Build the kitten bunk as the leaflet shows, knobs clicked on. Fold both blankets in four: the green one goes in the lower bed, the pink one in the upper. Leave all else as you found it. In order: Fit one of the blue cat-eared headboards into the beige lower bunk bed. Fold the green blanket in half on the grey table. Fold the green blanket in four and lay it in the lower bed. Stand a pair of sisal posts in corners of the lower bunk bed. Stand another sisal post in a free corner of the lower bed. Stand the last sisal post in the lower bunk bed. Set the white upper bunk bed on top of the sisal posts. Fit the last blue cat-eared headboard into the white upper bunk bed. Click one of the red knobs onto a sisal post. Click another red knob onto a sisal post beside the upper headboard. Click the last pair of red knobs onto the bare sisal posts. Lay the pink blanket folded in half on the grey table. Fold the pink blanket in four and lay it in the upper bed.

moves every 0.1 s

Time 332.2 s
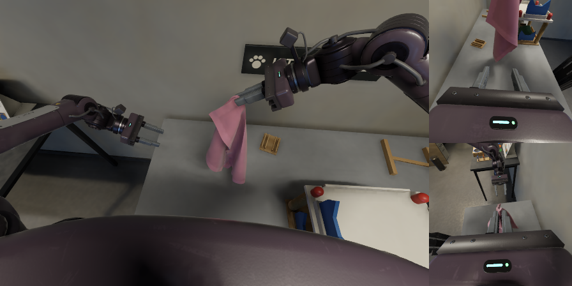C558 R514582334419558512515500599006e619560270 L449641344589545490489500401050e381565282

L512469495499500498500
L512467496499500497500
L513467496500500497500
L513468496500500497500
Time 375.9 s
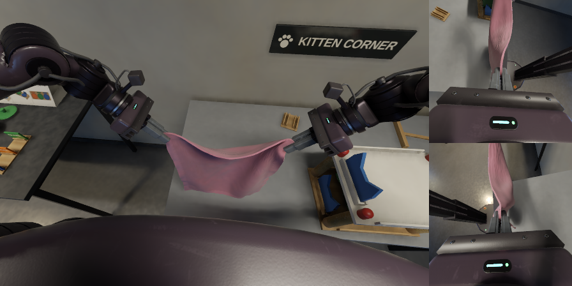C558 R546599307435576497511514598003e629555245 L469599316562576482489486402003e374545272

hold
hold
hold
hold
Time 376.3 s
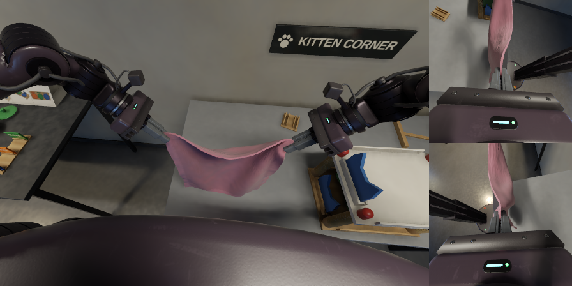C558 R546599307435576497511514598003e629555245 L469599316562576482489486402003e374545271

hold
hold
hold
hold
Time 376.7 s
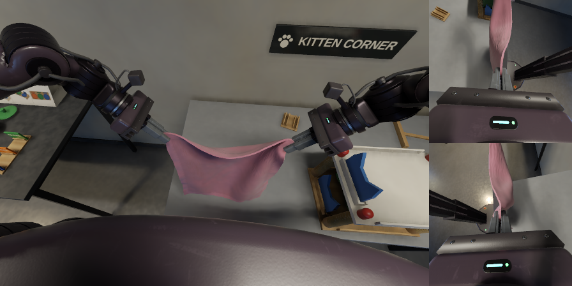C558 R546599307435576497511514598003e629555245 L469599316562576482489486402003e374545271

hold
hold
R501501501500500499500 L499501501
R502504504500500498500 L499504505501500501500
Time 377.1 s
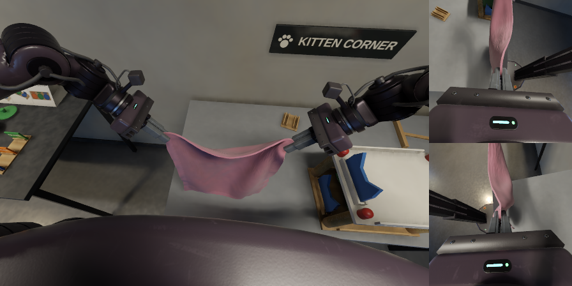C558 R546600308436577497511514598003e629555246 L468600317562576482489486402003e374545272

R503508509500500496500 L499508510501500503500
R505512515501500494500e495501518 L498511515502500504500
R507515520501499493500e494495524 L498515520502500504500
R507517523501499492500e492494526 L498517524503500504500
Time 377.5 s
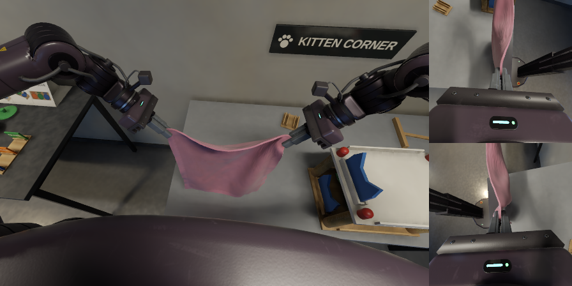C558 R549606316443582496511512599003e627555253 L468606324558580484489488401003e376545278

R507519526502499491500e490494526 L498518528504500504500
R507520529503500492500e490491526 L499519530504500505500
R507519531504500493500e489491524 L500520531505500504500
R506518532505500493500e488494525 L502519532506500503500
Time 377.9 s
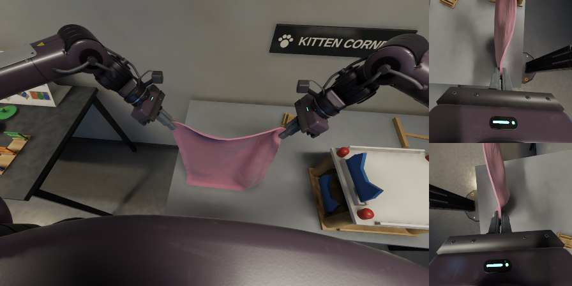C558 R552615329453588499511507599003e623552264 L468615338553584489489494401003e382545287

R505518532505500494500 L502518532506499503500
R505518531505501495500 L502518532506499503500
R505519531505501495500 L502518532506500502500
R505519532506500494500 L502519532506500502500e519501520
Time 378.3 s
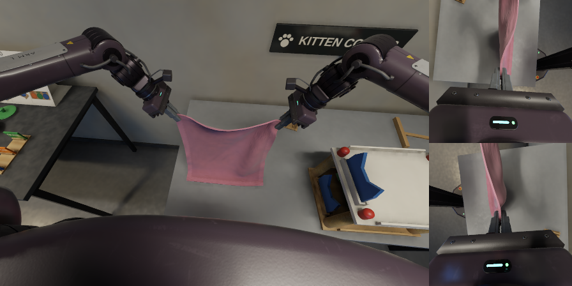C558 R555623344461592506512499599003e617552273 L469623353550587496489501401003e389546295

R505520532506500495500 L502520532506499502500
R504521530506501496500 L502520531507499502500
R504522528506501496500 L502522529507500501500
R504522528506500496500 L502522528507500501500
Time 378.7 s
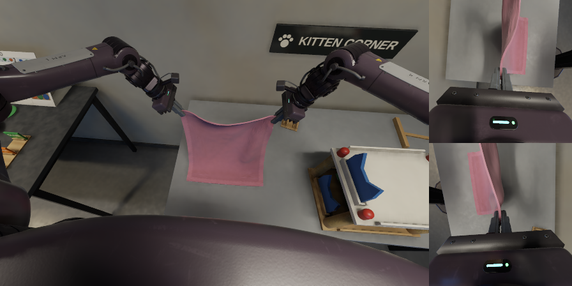C558 R557633358467594513511490599003e611554281 L470633367548588504489510401003e397549302

R503524528507500496500 L502523527507499501500
R503525527508501497500 L502525527508499501500
R503525526508501497500 L502526526508500501500
R504526526507501497500 L503526526508500500500
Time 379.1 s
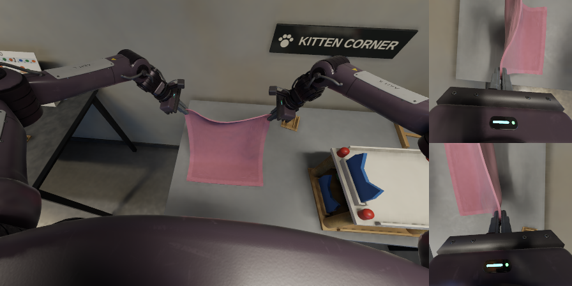C558 R558645370472593523511479597003e605559286 L471645380547587513489521403003e405554307

R503526526507500497500 L503525526508499500500
R503526524508500497500 L502526524508499500500
R502526521508501498500 L502527521508500500500
R502527516507501498500 L501527516507500501500
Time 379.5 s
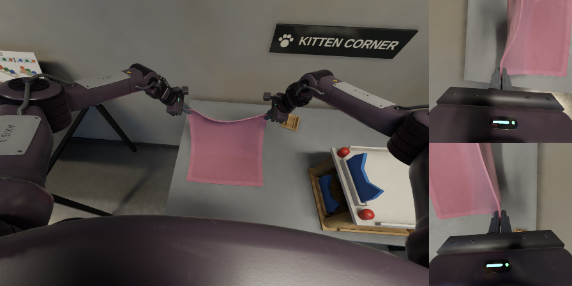C558 R560658381476591533511469595003e597565290 L473658391547585523489531406003e413562310

R502527511507501497500 L501526511507499501500
R502525507506501497500 L500524507506499500500
R501520505505501498500 L500521504505499500500
R500516503504500499500 L500516503504500500500
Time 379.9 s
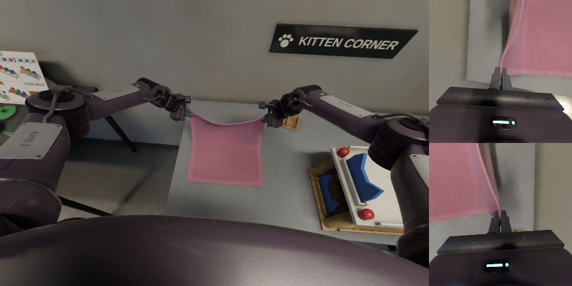C558 R560669385480589540510461592003e592572291 L473668395546584530490538408003e419570310

R500511501503500499500 L500511502503500500500
R500506500 L500506500
R500502499 L501502498502500500500
R500500498501500500500
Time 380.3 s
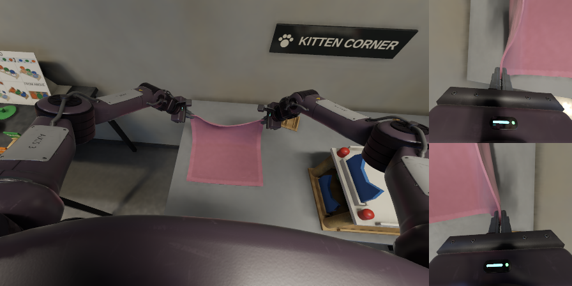C558 R561672386480589542510460591003e590574291 L473671395546583532490541409003e420573310

hold
hold
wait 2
R500498498
L499498498
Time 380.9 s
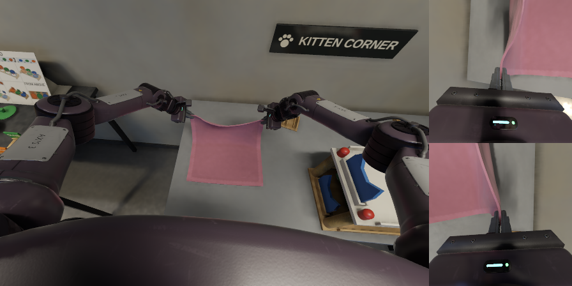C558 R561672386480589542510459591003e591574291 L473671395546583532490541409003e420573310

hold
R500498498
hold
hold
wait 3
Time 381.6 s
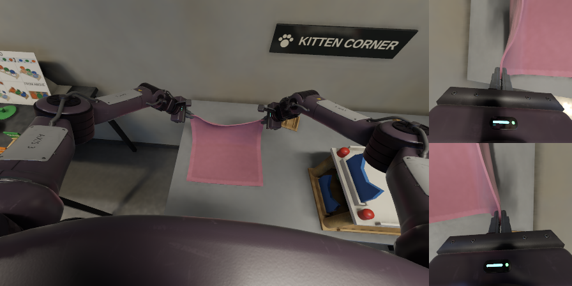C558 R561671386480589542510459591003e591574291 L473671395546583532490541409003e420573310

R500499496501500500500 L500499496
R500499493e501498499 L500499493
R501500489502500500500 L500499488501500500500
R502500486 L500500484502500500500e489498496
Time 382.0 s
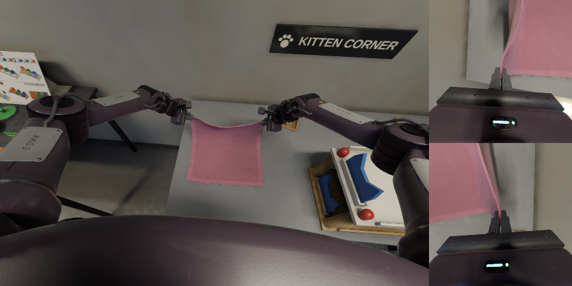C558 R561672383481588543510458590003e594574289 L473671392546582533490542410003e417573309

R502502481503500499500 L500501480503500500500e486498495
R502502478504501499500 L500501478504500499500
R503503476504501499500 L499503475504500499500
R502504476504500499500 L499505474504500499500
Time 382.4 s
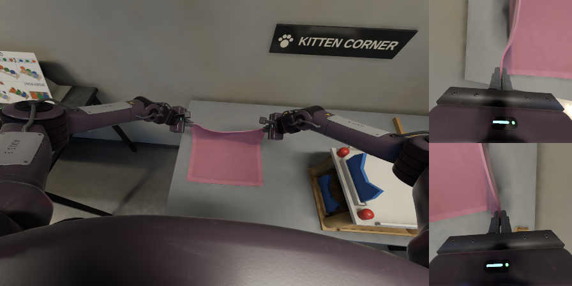C558 R562673374483586548510453588003e603574283 L472673383547580537491547412003e408572305

R501506475505500499500 L499506474504500499500
R501508475505500499500 L499507474505500500500
R501509475505500499500 L499507474506500500500
R501509476506500499500 L498508474506500499500
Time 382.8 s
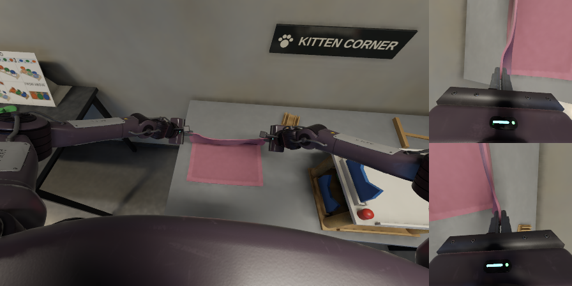C558 R562677363484583554509447584003e609576275 L472676372547577543491553416003e400574299

R501509477506501499500e507504489 L498510475505500499500
R500511477505500499500 L498511476505500499500
R499513478505500499500 L498512477505500499500e496507493
R500514479506500499500 L498513478505500500500
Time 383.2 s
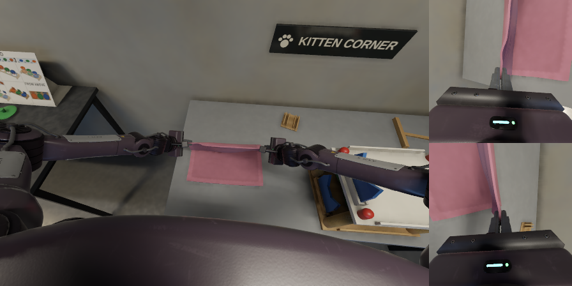C558 R562683354486578561509440580003e613578270 L471682362548573549492559420003e396576294

R500515480506500500500 L499515479505501500500
R500516481505500500500 L499517479505500499500
R499517481505500500500 L499517480506500499500
R499517481505500500500 L498517480505500500500
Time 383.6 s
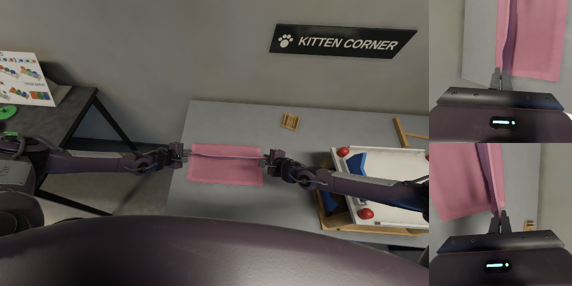C558 R562690346486574566509434575003e613582266 L470689353549569554492565425003e395582291

R499518481504500499500 L498518481505500500500
R499519483504500499500 L498519481505500499500
R499520484504500499500 L499519482504500499500
R499520484504500500500e489515499 L499520484504500500500
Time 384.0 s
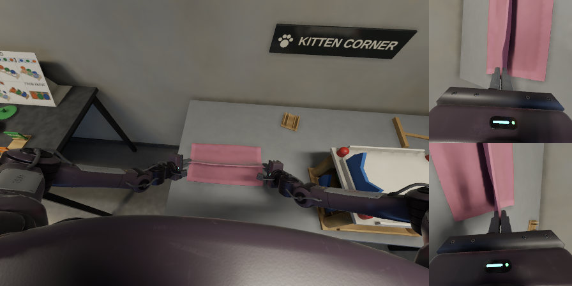C558 R561699338487570570508430571003e610589263 L470698346549565558492570429003e397589287

R499519485504500500500e488515500 L499520485504500500500
R499519487504500500500 L499519486503500500500
R499518488 L499518487502500500500
R499515489502501499500 L499516489502500500500
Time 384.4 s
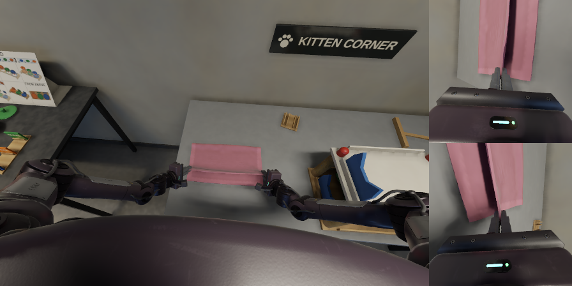C558 R561707333487567573508427568003e605595262 L469707340549562561492573432003e402596284

R499513491 L500513491502500500500
R500510492502500500500 L500510492502500500500e511510498
R500507495 L499507494
R500504497 L499504497
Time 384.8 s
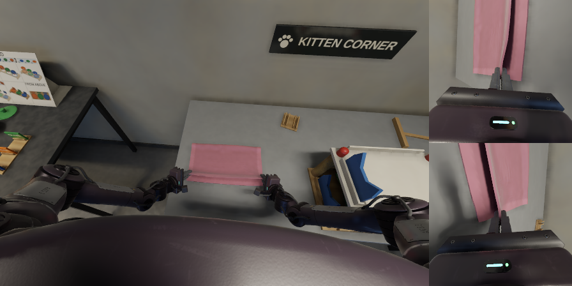C558 R561712331487565575508426566003e601600261 L469711337549561562492574433003e406600282

L500502498
R500500499 L500500499
hold
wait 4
R500499500 L500500500
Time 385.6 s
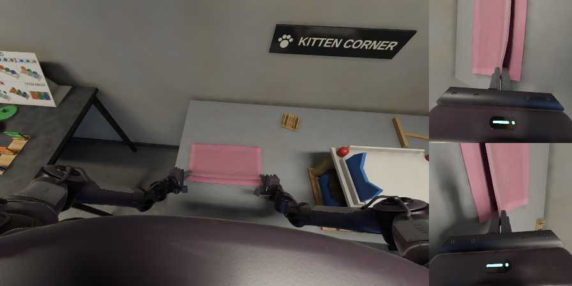C558 R561713330487565575508426567003e601600261 L469712337549561562492574433003e406601282

hold
hold
hold
hold
R500500497 L499500497501500499500
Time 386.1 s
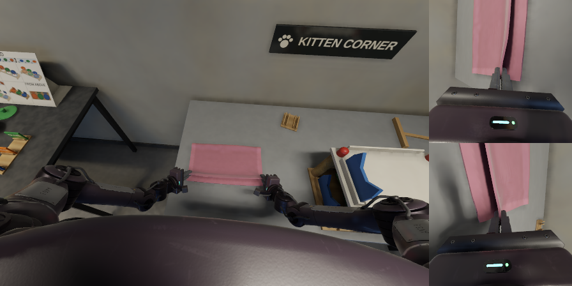C558 R561712331487565575508426567003e601600261 L469712337549561562492574433003e406601282

R500501495 L499501496
R500501494 L499501495
R500500494 L499501495
R500500495 L499501495501499500500
